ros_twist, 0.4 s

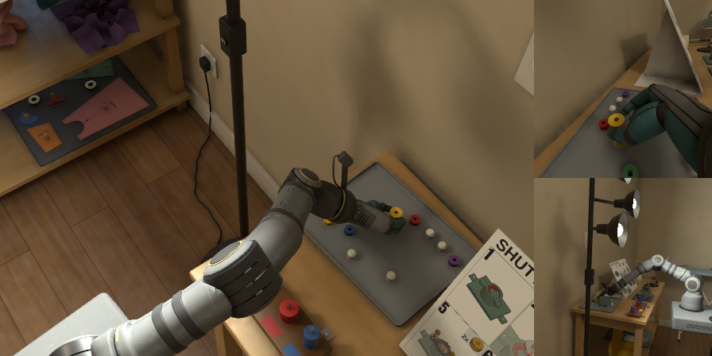R 681 -39 55, 77 -2 -64, -2 -100 0, 10, tips 12 23 105, 13 54 106, 5 36 62. Base. Camera 33 -413 1214, 37 43 -83, 76 -66 0

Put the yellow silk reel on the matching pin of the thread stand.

twist: {linear: {x: -0.084, y: 0.016, z: 0.065}, angular: {x: 0.00, y: 0.00, z: -0.01}}
gripper: {position: 0.000}
thumb: {thumb_x: 0.002, thumb_y: 0.020, thumb_z: -0.005}
index: {index_x: 0.002, index_y: -0.018, index_z: -0.005}
middle: {middle_x: 0.000, middle_y: 0.000, middle_z: -0.007}
cmd_vel: {linear: {x: 0.000, y: 0.000}, angular: {z: 0.000}}
